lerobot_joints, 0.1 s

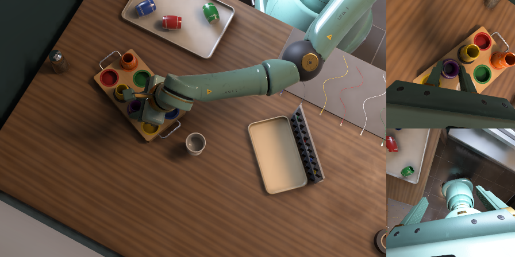R joints 131 11 -94 101 -96 104 -124, 412 17 230, 0 0 -100, 0 -100 0, 110. L joints 77 45 -51 51 97 -77 -1, 709 446 42, 47 -17 -86, -33 -94 0, 37. Torso joints 225. Camera 680 843 1324, -8 -24 -97, -99 16 4
{"right_j1.pos": 130.5, "right_j2.pos": 10.7, "right_j3.pos": -93.9, "right_j4.pos": 101.4, "right_j5.pos": -96.1, "right_j6.pos": 104.4, "right_j7.pos": -123.9, "right_grip.pos": 100, "left_j1.pos": 77.5, "left_j2.pos": 45.2, "left_j3.pos": -50.6, "left_j4.pos": 50.8, "left_j5.pos": 96.7, "left_j6.pos": -77.4, "left_j7.pos": -1.3, "left_grip.pos": 33, "t1.pos": 225.0}

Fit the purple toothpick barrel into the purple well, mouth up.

{"right_j1.pos": 130.5, "right_j2.pos": 10.7, "right_j3.pos": -93.9, "right_j4.pos": 101.4, "right_j5.pos": -96.1, "right_j6.pos": 104.4, "right_j7.pos": -123.9, "right_grip.pos": 100, "left_j1.pos": 77.4, "left_j2.pos": 45.2, "left_j3.pos": -50.6, "left_j4.pos": 50.6, "left_j5.pos": 96.8, "left_j6.pos": -77.3, "left_j7.pos": -1.6, "left_grip.pos": 47, "t1.pos": 224.8}
